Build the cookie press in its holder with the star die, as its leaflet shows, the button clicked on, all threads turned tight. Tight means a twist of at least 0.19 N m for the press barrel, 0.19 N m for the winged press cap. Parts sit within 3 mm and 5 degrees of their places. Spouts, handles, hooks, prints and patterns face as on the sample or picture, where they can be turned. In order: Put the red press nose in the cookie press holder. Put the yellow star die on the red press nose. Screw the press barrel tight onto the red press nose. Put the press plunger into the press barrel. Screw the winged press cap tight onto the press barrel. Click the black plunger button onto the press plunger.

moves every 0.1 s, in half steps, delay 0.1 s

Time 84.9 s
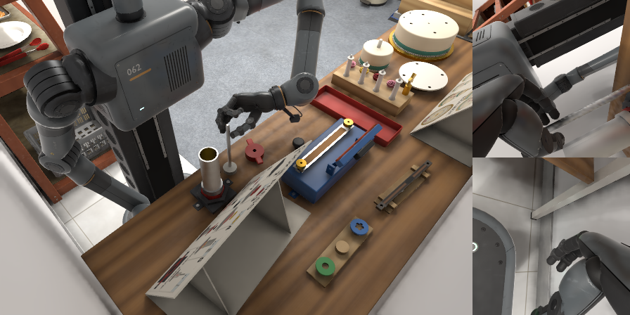C550 R408813393471588536506539408066t516505624i527588625m506588625r487540567e372686410 L492665410441527424579500438016t517468622i525436624m506435624r487459566e546609506

Lt499505501i500497501m500499501r500500501
Lt500502501i500501500m500502500r500500501
Lt499501502i500503501m500503501
Lt500498501m500504500
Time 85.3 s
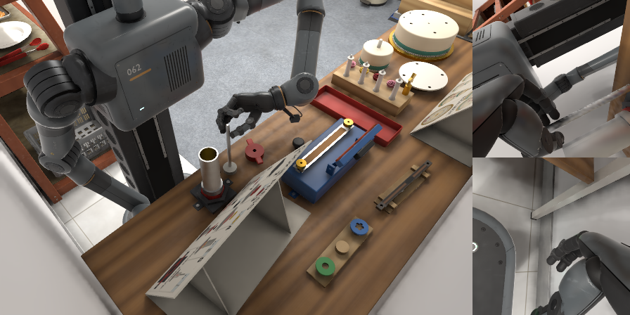C550 R408813393471588536506539408066t516505624i527588625m506588625r487540567e372686410 L492665410441527424579500438018t517470623i525436624m506435624r487460566e546609506

Lt500496500i500505500m500505500
Lt500494500i499506500m500505500
Lt500495500i499506500m500505500
Lt500495500i499506500m500505500
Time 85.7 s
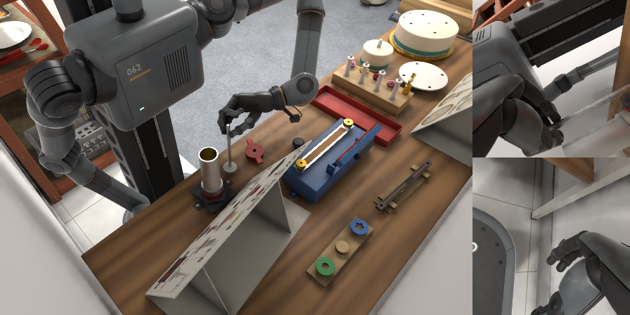C550 R408813393471588536506539408066t516505624i527588625m506588625r487540567e372686410 L492665410441527424579500438008t517466624i524442625m506441625r487460567e546609506

Lt500501500i500501499m500505500
Lt500497499i500504499m500501500
Lt501487496i499507497m500503498r500500499
Lt502478492i499511496m500506496r500500497
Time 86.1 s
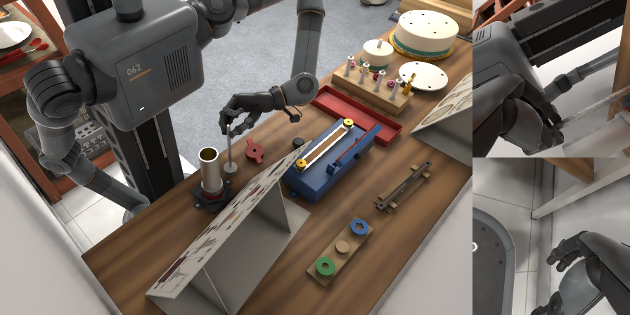C550 R408813393471588536506539408066t516505624i527588625m506588625r487540567e372686410 L492665410441527424579500438007t516467624i524443625m506444625r487460567e546609506

Lt503473489i499514494m500510494
L500498500t504475490r500500497
L500490500i499515494r500500497
L498478500t504477491r500500497
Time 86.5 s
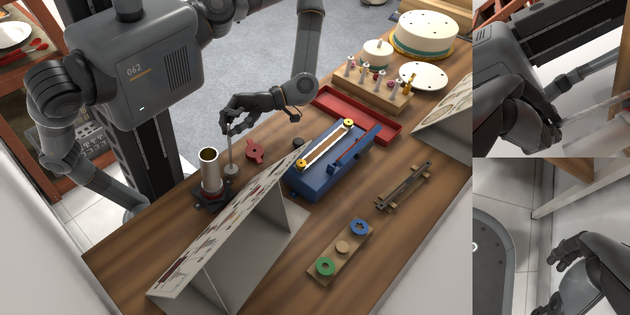C550 R408813393471588536506539408066t516505624i527588625m506588625r487540567e372686410 L492664410441528424579500438002t516463623i524444625m506445624r487460563e546609507

L498464500t503483494i499511496m500506497r500500497
L502452498r500500497
L505438493t504481493i499512495m500507497
L509426487500502500500t504479492i499514495m500508496r500499497
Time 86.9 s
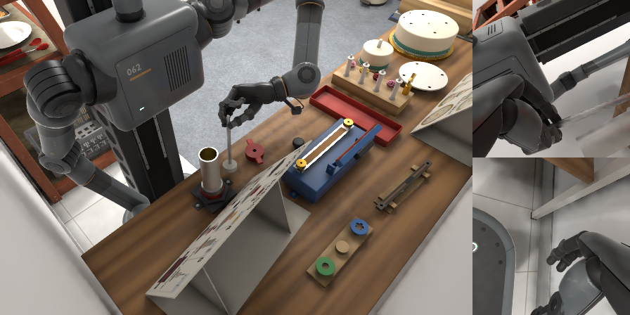C550 R408813393471588536506539408066t516505624i527588625m506588625r487540567e372686410 L492655410441528424579500438003t516463623i524444625m506445624r487460560e545606509

L514422479t504477491i499515495m500509496
L515422470500502500500e504482483
L517422464500504502500i499515494r500499499e512484475
L514424460498504502500r500498499
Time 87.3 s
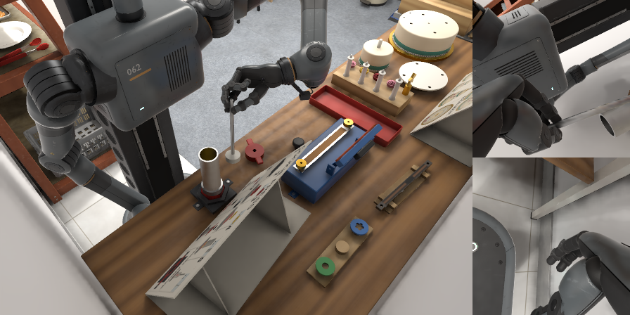C550 R408813393471588536506539408066t516505624i527588625m506588625r487540567e372686410 L495638404440528426578500437002t516463623i524444626m506445624r487459557e544601508

L508426457498504500500
L498426456500504500500
L483430455500504500500
L470436459498504500500
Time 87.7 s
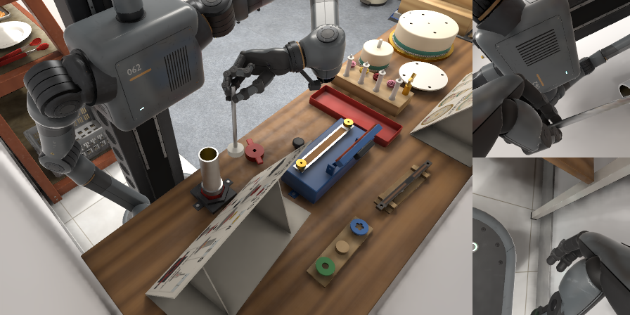C550 R408813393471588536506539408066t516505624i527588625m506588625r487540567e372686410 L496622395437528428575500434002t516463623i524444625m506445624r486457556e548599499

L452452467498504502500
L439472478500506502500
L445494489e505492469
L459512496498502500500e502496484
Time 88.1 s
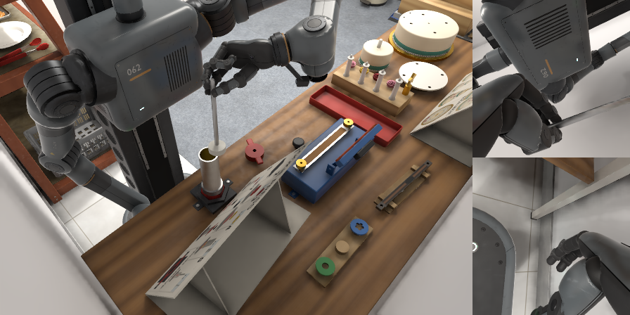C550 R408813393471588536506539408066t516505624i527588625m506588625r487540567e372686410 L485613388434528431572500431002t516463623i524444625m506445624r486457556e552598489

L476518500
L490520501
L498512500500500500500
Lt504483494i499512495m500506497
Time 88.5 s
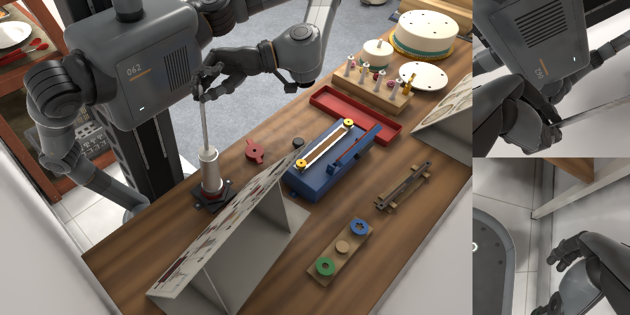C550 R408813393471588536506539408066t516505624i527588625m506588625r487540567e372686410 L480617388433527431572500431002t516463623i524444625m506445624r486457556e552598486

Lt504484494
hold
L500500502
L500504500504500500500
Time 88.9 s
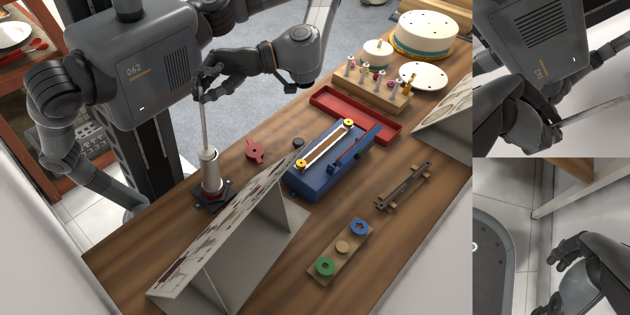C550 R408813393471588536506539408066t516505624i527588625m506588625r487540567e372686410 L480617388433528431572500431003t517464623i524444625m506445624r486457556e552599486

L500506500508500499500
L500506500510500499500
L498508500512500501500
L498508500512500501500
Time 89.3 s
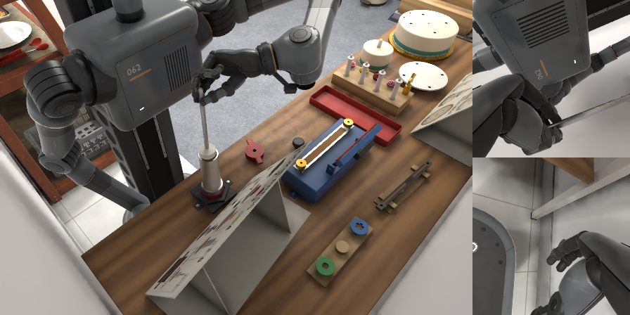C550 R408813393471588536506539408066t516505624i527588625m506588625r487540567e372686410 L480618388433532433572504431003t517464623i524444625m506445624r486457556e552598486

L500506500508500499500
L500502500504500500500
L500500500
L500500500
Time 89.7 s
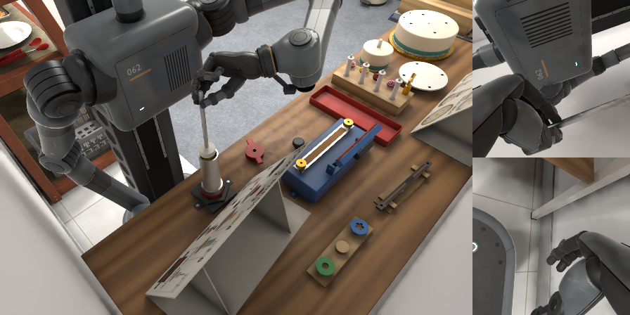C550 R408813393471588536506539408066t516505624i527588625m506588625r487540567e372686410 L480619388433535434572508431003t517464623i524444625m506445624r486457556e553598484

hold
hold
L500504500498500498500
L500510500
L500516500
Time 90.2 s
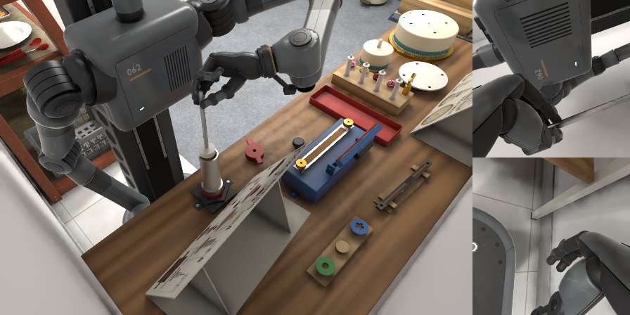C550 R408813393471588536506539408066t516505624i527588625m506588625r487540567e372686410 L480620388433535434572507431003t517464623i524444625m506445624r486457556e553599484

L500518500
hold
hold
L498500500
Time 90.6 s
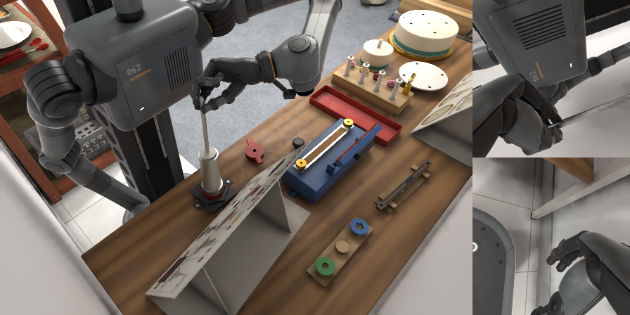C550 R408813393471588536506539408066t516505624i527588625m506588625r487540567e372686410 L480623388434535434572507431003t517464623i524444625m506445624r486457556e553600484

hold
L500504500
L502518500
L500538500
L500558500
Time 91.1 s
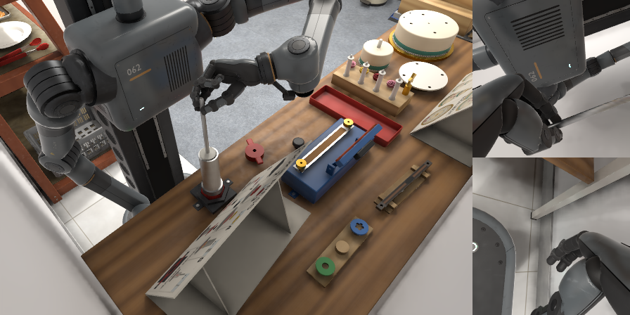C550 R408813393471588536506539408066t516505624i527588625m506588625r487540567e372686410 L480625388434535434572507431003t517464623i524444625m506445624r486457556e553600484

L500572500
L502578498e505522487
L502576500t504481493i499513495m500507496e505522489
L500564500t504479492i499514494m500508496
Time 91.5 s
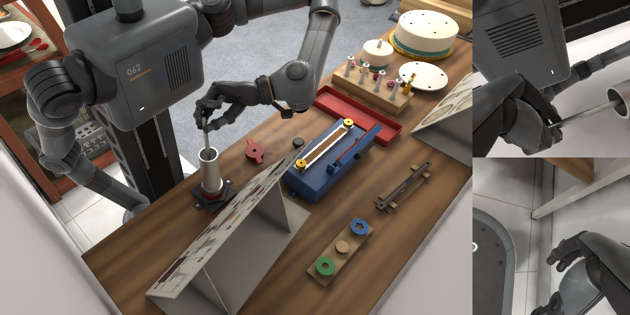C550 R408813393471588536506539408066t516505624i527588625m506588625r487540567e372686410 L480640388433535434572507431003t517464623i524444625m506445624r486457556e554606482

L500550500t504477491i499515494m500509495
L500534500
L500520500t503483494i499512495m500505497
L500510500t503484495
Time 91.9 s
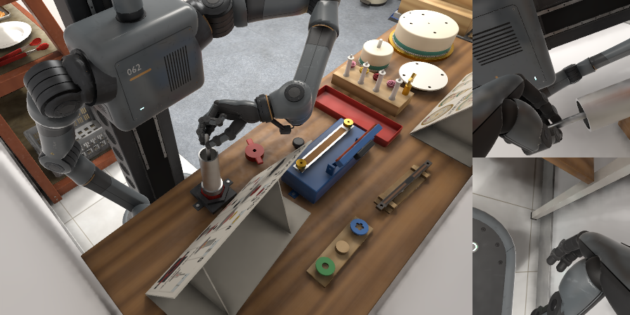C550 R408813393471588536506539408066t516505624i527588625m506588625r487540567e372686410 L480651388433535434572507431002t516464623i524444625m506446624r486457556e555611480

hold
Lt504484495i499512496
hold
Lt503487496i499509497m500504498
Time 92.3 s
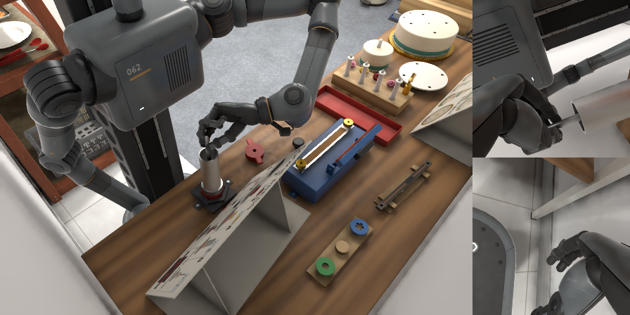C550 R408813393471588536506539408066t516505624i527588625m506588625r487540567e372686410 L480653388433535434572507431003t516464623i524444625m506445624r486457556e555611480

Lt501496499i500503499m500502500
L500498500t500501500i500500499m500499500
Lt500501500i500499500
Lt500502499i500498499m500498499
Lt500502500i500498500m500498500
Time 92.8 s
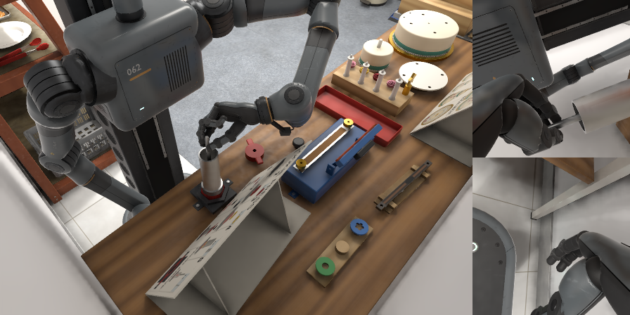C550 R408813393471588536506539408066t516505624i527588625m506588625r487540567e372686410 L480653388434535434572507431006t516466624i524443625m506444624r486457556e555611480

Lt500505500i501493499m500494500r500501502
Lt500510500i501488499m500489500r500501505
Lt500515500i501485500m500484501r500501505
Lt501517500i502483500m500482501r500501505
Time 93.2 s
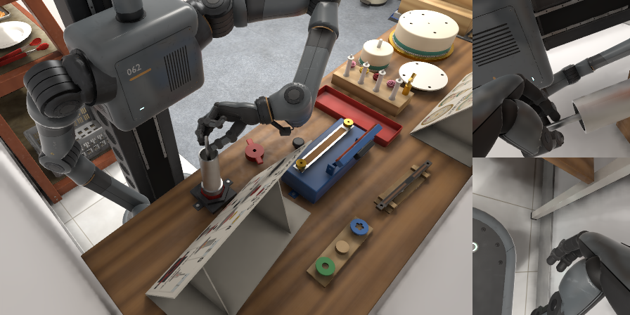C550 R408813393471588536506539408066t516505624i527588625m506588625r487540567e372686410 L480652388433535434572507431017t516470624i525437624m506438624r487458558e555611480

Lt501518500i502483500m500481500r500501505
Lt500519500i502482500m500481500r500501505
Lt500513500
hold
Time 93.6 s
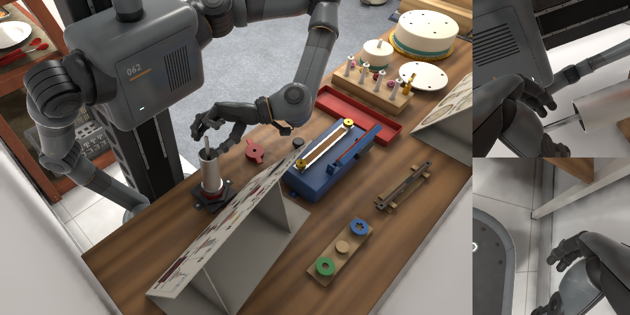C550 R408813393471588536506539408066t516505624i527588625m506588625r487540567e372686410 L480652388433535434572507431059t517491624i527416625m506415625r487459565e555611480

hold
Li500499500
L500498500
L500488500
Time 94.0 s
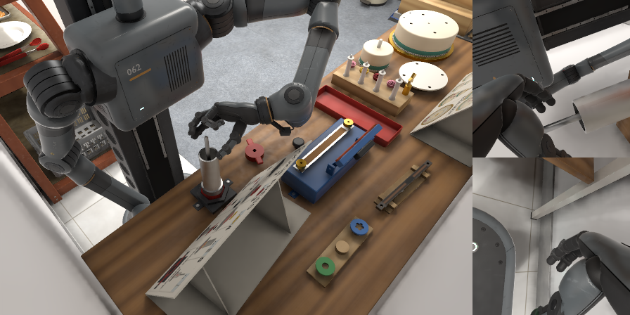C550 R408813393471588536506539408066t516505624i527588625m506588625r487540567e372686410 L480652388433535434572507431074t517498624i528408625m506408625r487459566e555611480

L498474500
L498450500
L505434506504498498500
L525456534527490485500
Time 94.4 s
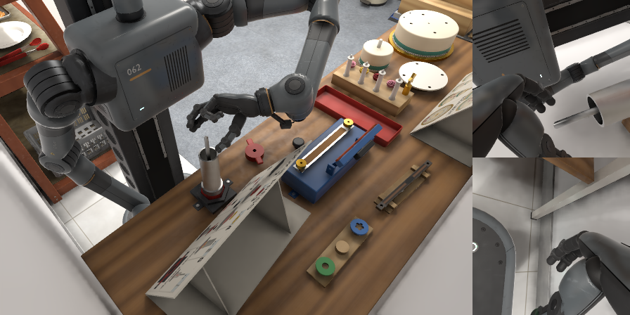C550 R408813393471588536506539408066t516505624i527588625m506588625r487540567e372686410 L480644388434536434572507431074t517499624i528408625m506408625r487459566e555609481

L546494562550482473500
L553530571561474470500
L553554567565466471500
L552568561564460475500
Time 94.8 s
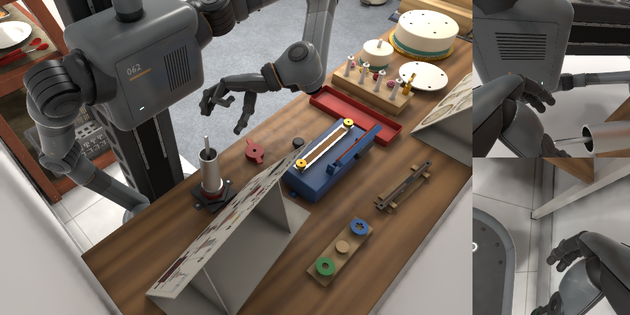C550 R408813393471589536506539408066t516505624i527588625m506588625r487540567e372686410 L490646401454569445584515448074t517499624i528408625m506408625r487459566e550599493

L548574557562456476500
L546580554560452478500
L543586550556448480500
L539596544550444481500e491500515
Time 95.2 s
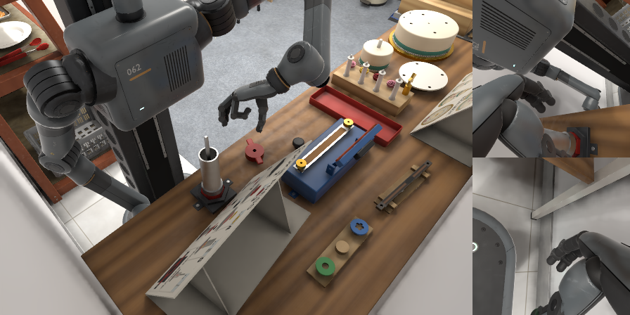C550 R408813393471588536506539408066t516505624i527588625m506588625r487540567e372686410 L502664415482595473598515489074t517499624i528408625m506408625r487459566e546597502

L532600539543446484500
L523590526529456487500
L514576517517466490500
L507556507510478495500
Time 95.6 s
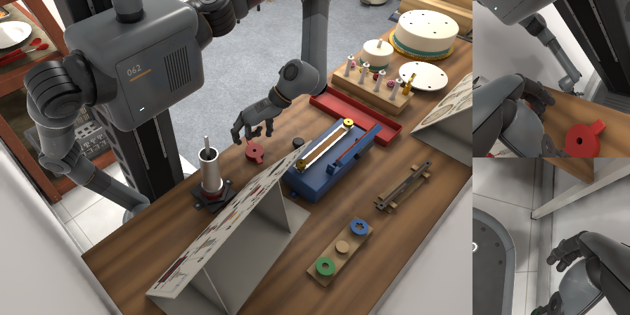C550 R408813393471588536506539408066t516505624i527588625m506588625r487540567e371686410 L508685423498600497596503528074t517499624i528408625m506408625r487459566e546599504

L502536502504488498500
L500516500
L500504500
hold
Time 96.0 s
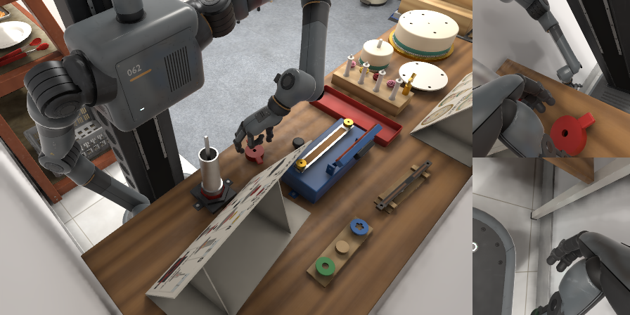C550 R408813393471588536506539408066t516505624i527588625m506588625r487540567e371686410 L509692424500600500593500536074t517499624i528408625m506408625r487459566e547601503

hold
L500514500500502500500t500499500m500501500
L502528500500504500500t500493501i500503501m500504500r500500499
L502534500t500498500i500502500m500502500r500501500
L500534500t500495500i500503500m500502500
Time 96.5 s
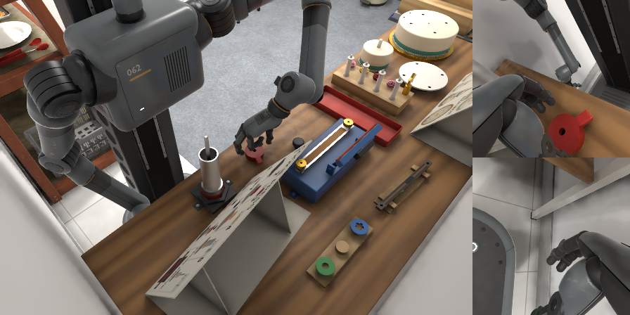C550 R408813393471588536506539408066t516505624i527588625m506588625r487540567e371686410 L509695424500600500594500534072t517497624i528408625m506409625r487459566e548602501

L500528500t500488500i500506500m500506500r500500498
L500520502t500501500i500499500m500501500r500500501
L500510500i500499500m500499500
hold
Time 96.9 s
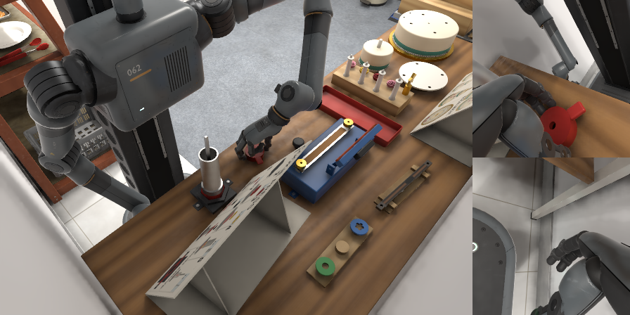C550 R408813393471588536506539408066t516505624i527588625m506588625r487540567e371686410 L510701424500600500594500534058t517489624i527413625m506414625r487460565e550604499

hold
hold
Lt500499500i500501500m500503500
Lt500497500i500504500m500505500
Lm500505500
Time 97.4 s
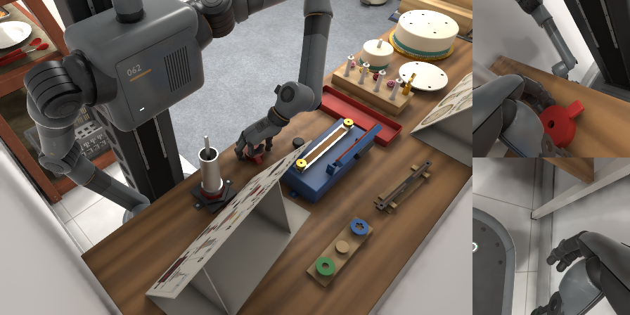C550 R408813393471588536506539408066t516505624i527588625m506588625r487540567e371686410 L510702424500600500594500534067t517495624i527411625m506412625r487460567e550605498

Lm500505500
Lt500497500i500504500m500505500
Li500504500m500505500
Lt500497500i500504500m500505500
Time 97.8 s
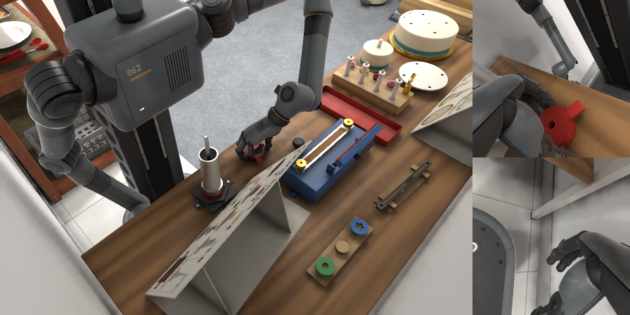C550 R408813393471588536506539408066t516505624i527588625m506588625r487540567e371686410 L510702424500600500594500534058t517492624i527416625m506419625r487460567e550605498

Lt500497500i500504500m500505500
Li500505500m500501500
Lt500502500i500505500
Lt500501500i500501500m500501500
Lt500489499i500504499m500507498r500500498
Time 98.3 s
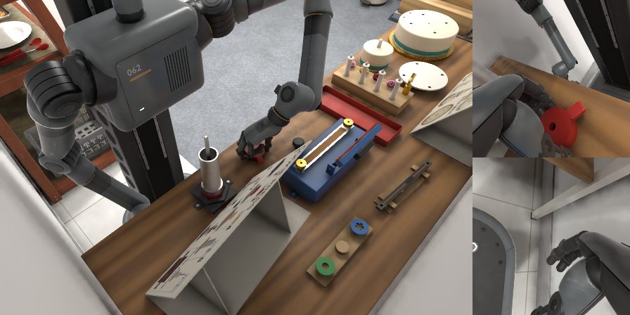C550 R408813393471588536506539408066t516505624i527588625m506588625r487540567e371686410 L510702424500600500594500534054t517492624i526421625m506421625r487460567e550605498

Lt501476497i499509498m500511497r500500497
Lt502469495i499513498m500514496
L500498500r500500497
L500488500t503470494i499516498m500516496r500500497
L498472500r500500497
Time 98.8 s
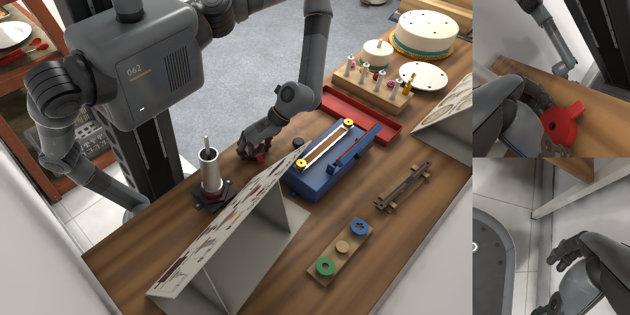C550 R408813393471588536506539408066t516505624i527588625m506588625r487540567e371686410 L510702424500600500594500534050t517489624i526422625m506423624r487460564e550605498

L498450500500502500500i499516497r500500497
L498428498500506500500
L493408493500510500500r500500497
L489394487502514500500
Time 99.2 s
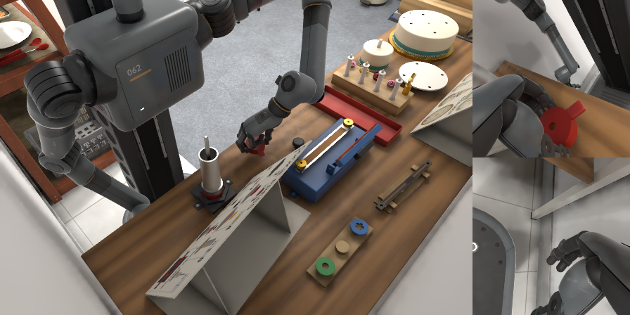C550 R408813393471588536506539408066t516505624i527588625m506588625r487540567e371686410 L509691424500600499595500532050t517489624i526422625m506424625r487460560e547601503

L482388480502520500500e497470490
L477390474500524502500t503469494r500499499e501464474
L473394467500528502500e510468455
L466396459502532500500
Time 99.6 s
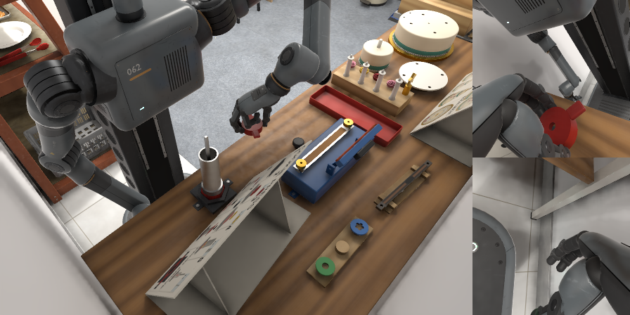C550 R408813393471588536506539408066t516505624i527588625m506588625r487540567e372686410 L506667420500600499598500518050t517489624i526423625m506424625r487460558e545594502

L459400452502536500500r500499499
L454408444500540500500
L449416437500544502500
L443424431500550502500
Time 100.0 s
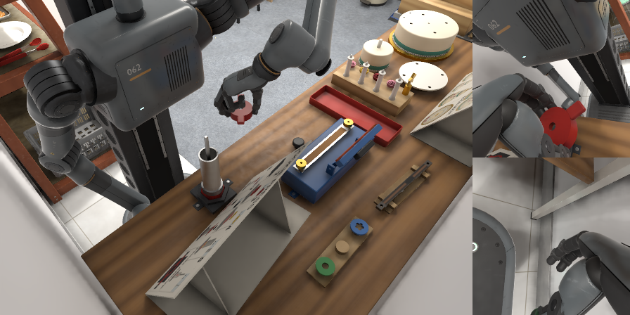C550 R408813393471588536506539408066t516505624i527588625m506588625r487540567e372686410 L498645410501600500600499491050t517489624i526423625m506424625r487458557e549587485

L438442424500556500500e479466351
L436466422500558500500e463474349
L445502435500550500500
L462534458500538500500
